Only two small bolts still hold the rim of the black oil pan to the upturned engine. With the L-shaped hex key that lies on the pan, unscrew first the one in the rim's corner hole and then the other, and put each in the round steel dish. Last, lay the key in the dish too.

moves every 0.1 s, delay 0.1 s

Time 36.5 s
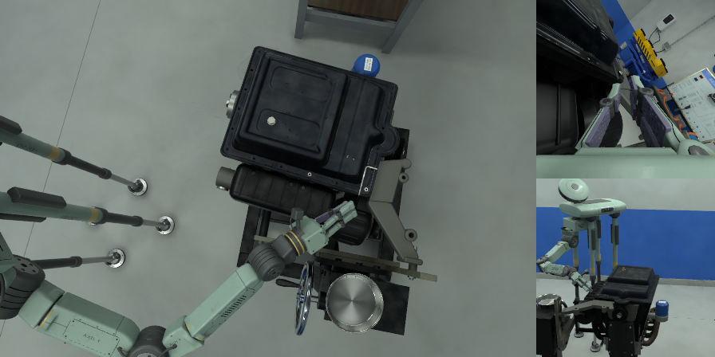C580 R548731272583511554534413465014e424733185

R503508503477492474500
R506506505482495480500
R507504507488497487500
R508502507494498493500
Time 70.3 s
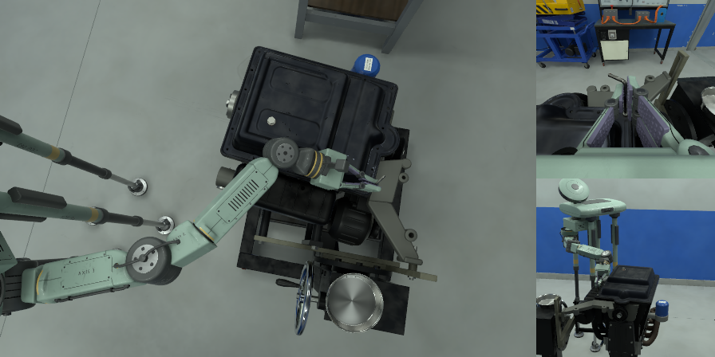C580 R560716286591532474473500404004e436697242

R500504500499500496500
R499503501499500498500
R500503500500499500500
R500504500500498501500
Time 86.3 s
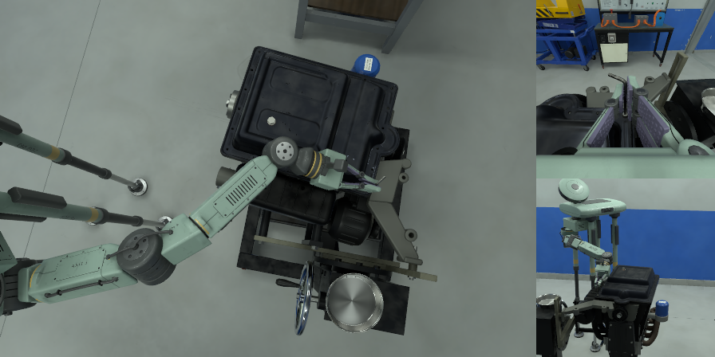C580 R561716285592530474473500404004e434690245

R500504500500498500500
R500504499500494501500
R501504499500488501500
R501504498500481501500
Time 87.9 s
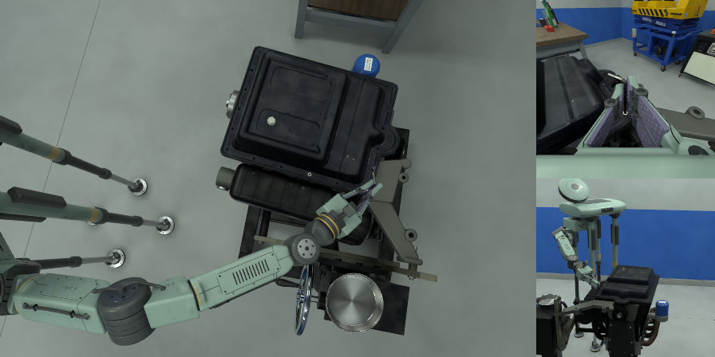C580 R561717283571531563566500425004e432678221

R500500499499489500500
R500496499e503510498
R500493500500507500500e496490491
R499492501501521499500
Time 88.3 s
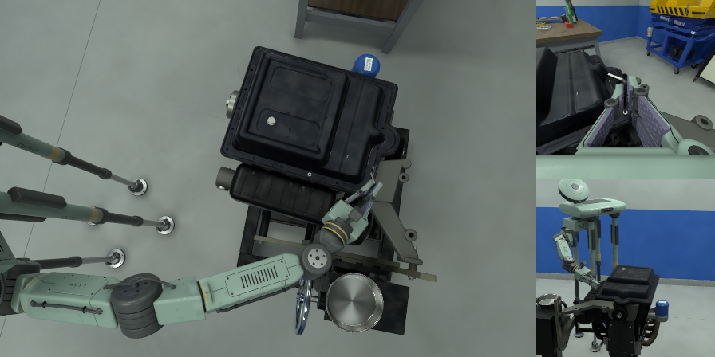C580 R561716283567531567570500429004e433681221

R499495502500530499500
R498501503499534501500
R498502503499535501500e500499512
R498501503500535500500
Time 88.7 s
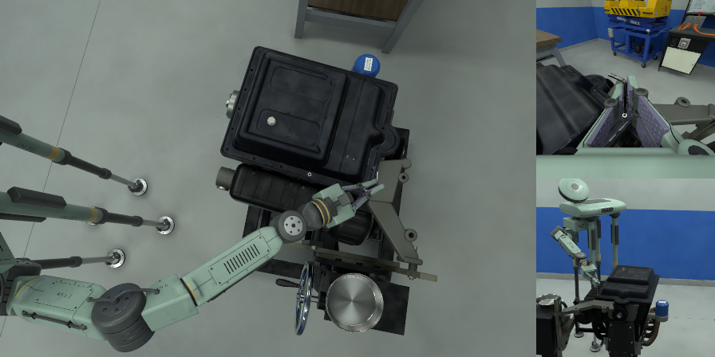C580 R561715284590531529531500405004e431675219

R500499504500538499500e508518545
R501499504500540499500e511536558
R499502503500532500500e507537554
R499504500500520501500
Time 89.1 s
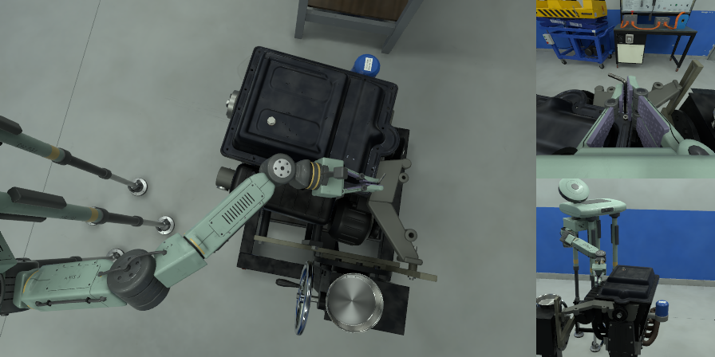C580 R561715286593531481480500402004e434686240

R500501499500508500500
hold
hold
hold
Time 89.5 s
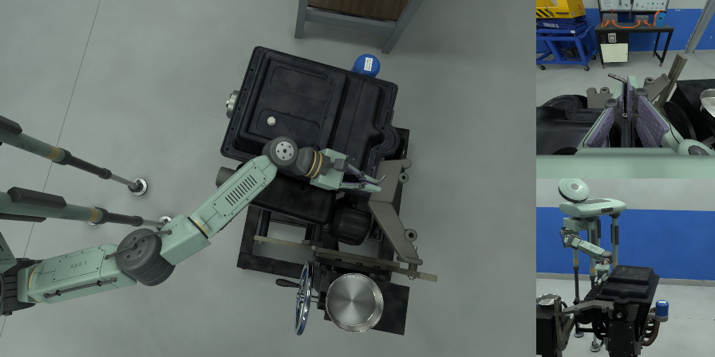C580 R560715285592531474473500404004e434689245

R500502500
R500504500
R500505500500501500500
R500504500
R500503500500499500500
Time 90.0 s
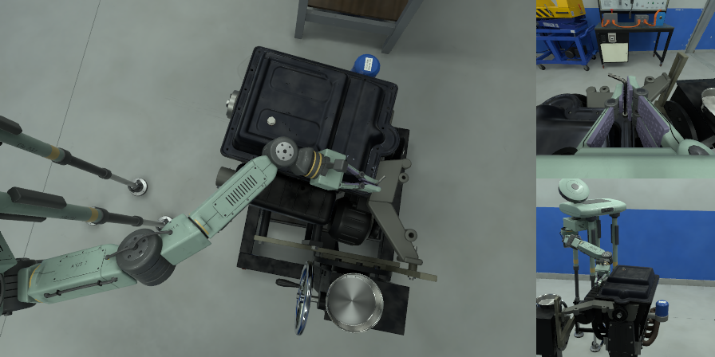C580 R560716285591531474472500404004e434690245

R500504500500497501500
R500504500500494501500
R500504500500489501500
R500504499500481501500
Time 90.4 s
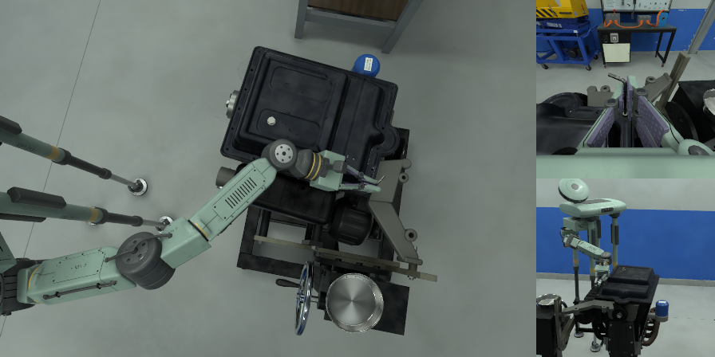C580 R560716285593530479478500402004e435687238

R501503498500474501500
R500503498500470501500
R500503498500470501500e497500452
R500503499500475500500
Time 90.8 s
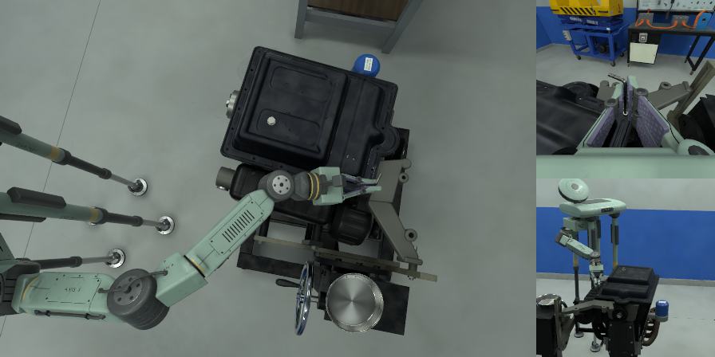C580 R560716285594531515516500401004e433683217

R500503499499482500500e498503481
R499504500499485501500e498500489
R499505501499485501500e496488502
R500506501500487500500e494475520
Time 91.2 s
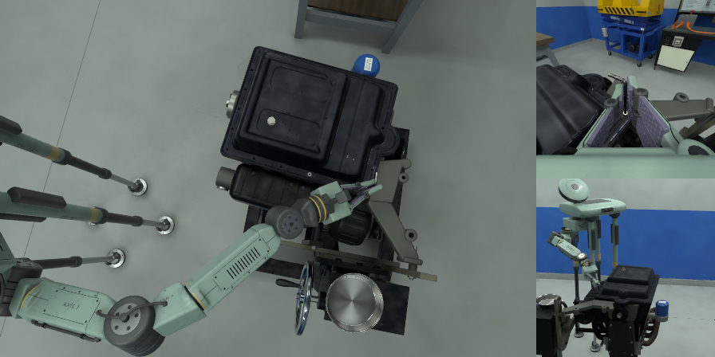C580 R560716284586531540542500409004e432682212

R501504501500489500500e492470533
R501502500499490501500e496483525
R501502500499490501500
R500502499499490500500e504508502
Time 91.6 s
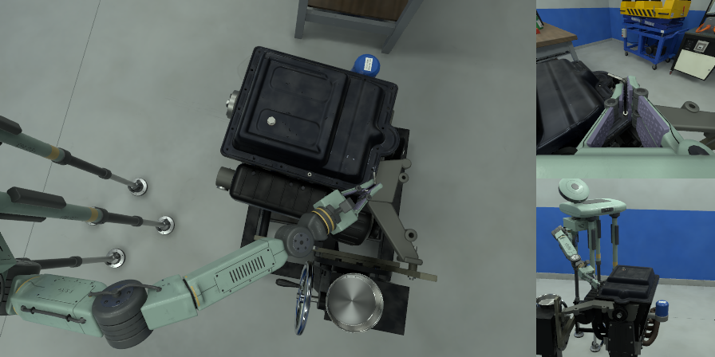C580 R561716284578531554557500418004e431675221

R500502499499489500500
R501502499500488501500
R500501499500488501500
R500498500
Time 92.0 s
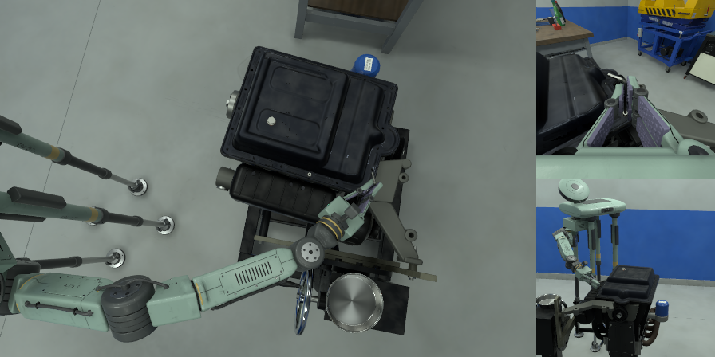C580 R561717283568531567570500429004e433682222

R500495500500502500500
R500493501500516499500
R499495501500528500500
R497499503499534501500e493485489
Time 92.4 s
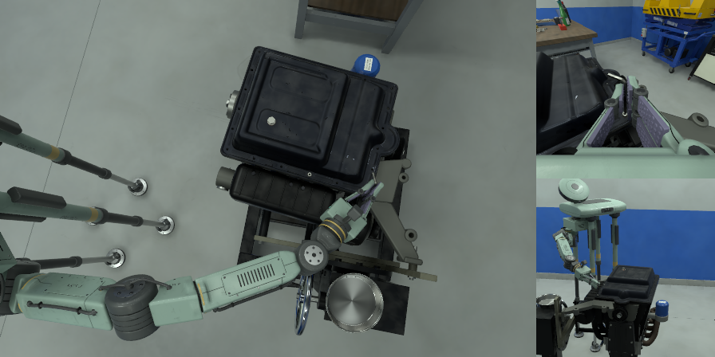C580 R561715284575530559562500421004e431675220

R498501503499534501500e500501500
R499500502500534500500
R500498503500536499500
R501498504500540499500e509528556
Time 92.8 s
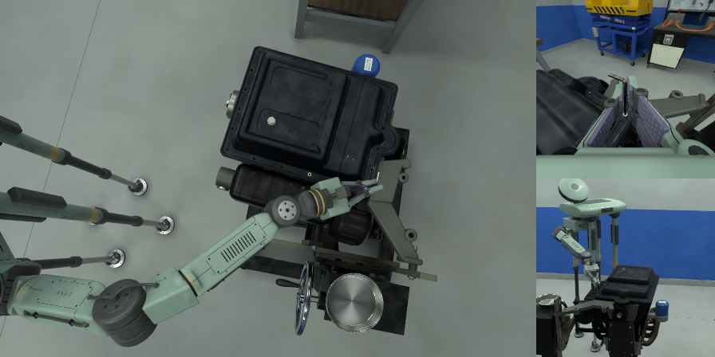C580 R560715284594532516517500401004e432677226

R500500504500536500500e508537560
R499504501500524500500
R499501500500512500500
R499500500500505500500
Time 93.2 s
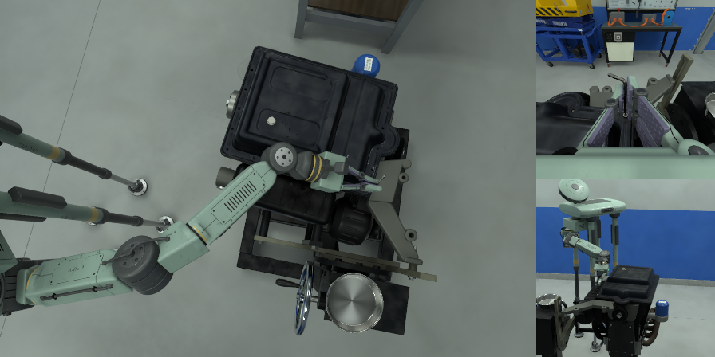C580 R560715285592531476474500403004e434688245

R500500500
hold
hold
R500502500500499500500
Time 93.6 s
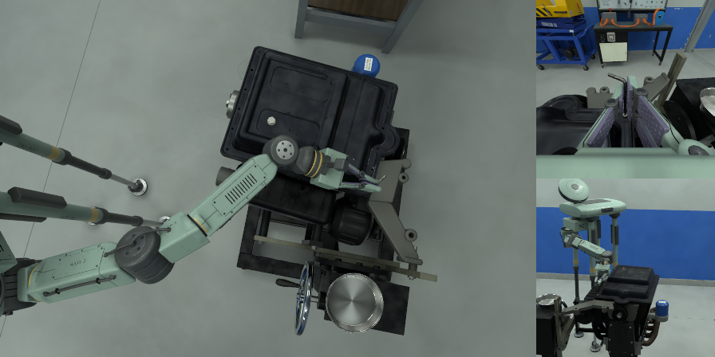C580 R560715285591532473472500404004e434688246

R501504500
R501504499
R500504500500499500500
R500503500
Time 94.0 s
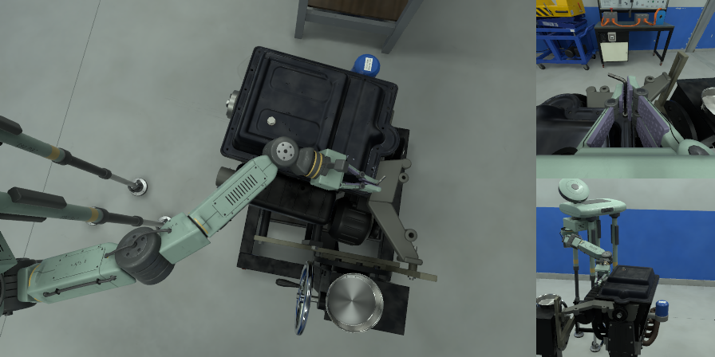C580 R561716285591532474473500404004e434689245

R500503500500498500500
R500503500500494500500
R501504499500488500500e503492470
R501503498500481501500e503492454
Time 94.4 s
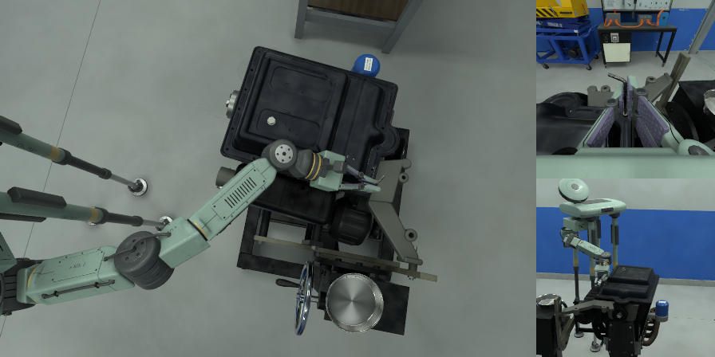C580 R560716285593531480479500402004e434686238

R501502498500475500500
R501502498500470500500
R501502498499470500500e494492459
R501503498499473500500
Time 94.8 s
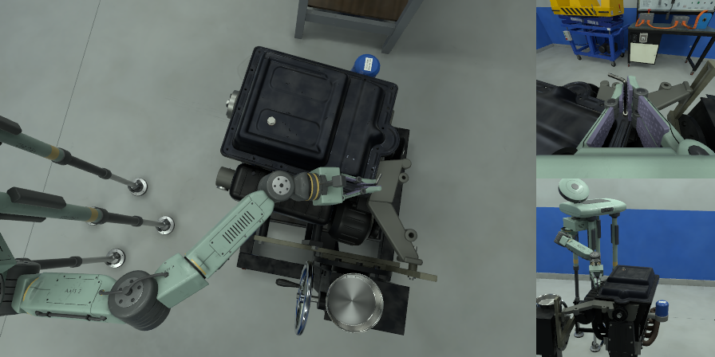C580 R560716285594531516517500401004e433682217

R500503499499479500500
R500505500499481501500
R500506500499483501500e493473526
R501502500499485500500e495480529
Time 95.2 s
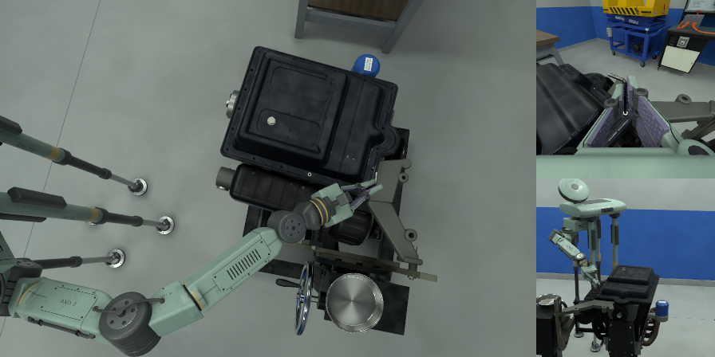C580 R561717284584531545548500412004e431676218

R501501499499486500500e501498514
R501501499499487500500e505511503
R501502499500487500500
R501501499500486500500
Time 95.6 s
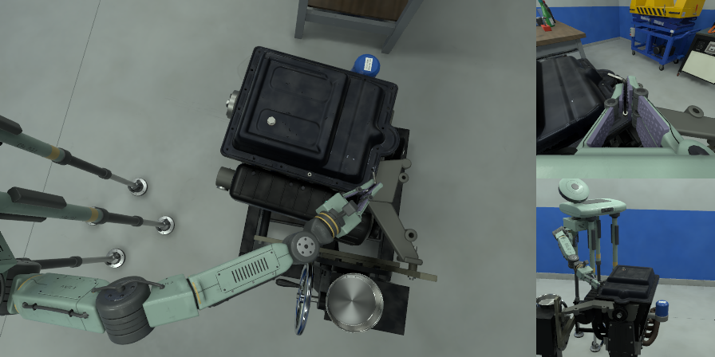C580 R561717284573531561565500424004e432678222

R501500499499489500500
R500496499
R500493500500508500500
R500493501500521499500
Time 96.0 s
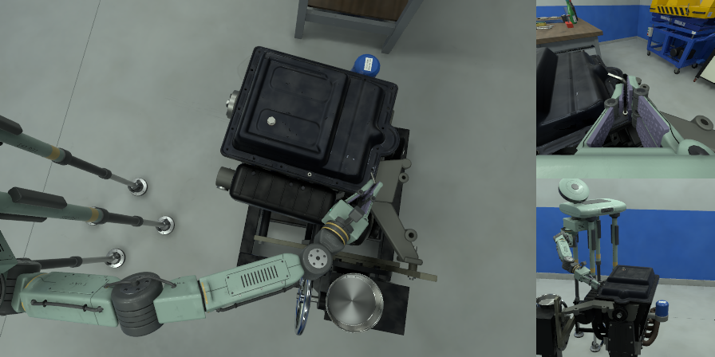C580 R561716283565531569573500431004e433681222

R499497502500529500500
R498500503500534501500e495488493
R498501502499535501500
R499499503500536500500
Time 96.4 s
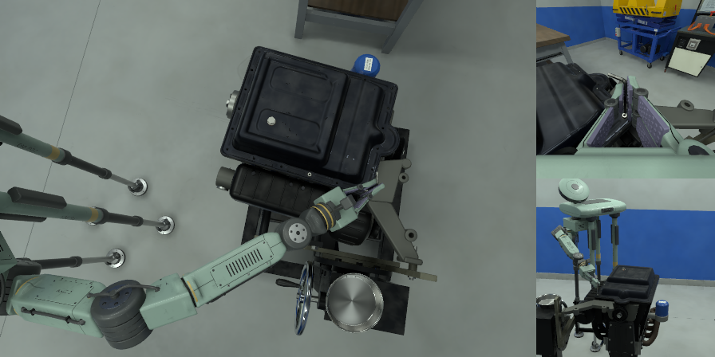C580 R561715284588532535537500407004e430674221

R500499503500537499500e507517543
R500499505500540499500e509535557
R499501503500532500500e508539552
R499503501500520500500
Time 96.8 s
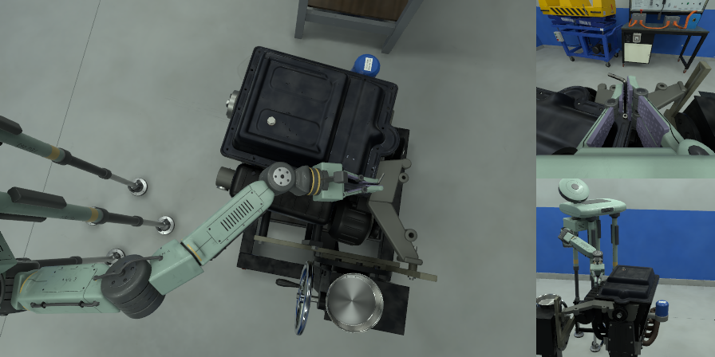C580 R561714286594532485485500401004e434685240

R500501498500508499500
hold
hold
hold
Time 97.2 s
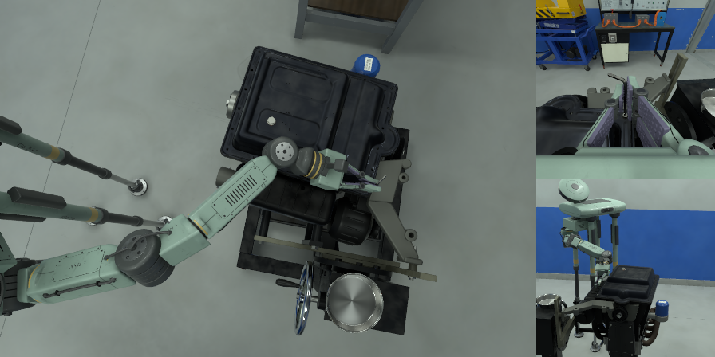C580 R560715285592531475473500404004e434688244

R500502500
R500504500500501501500
R500505500
R500504501
R500503500500499500500
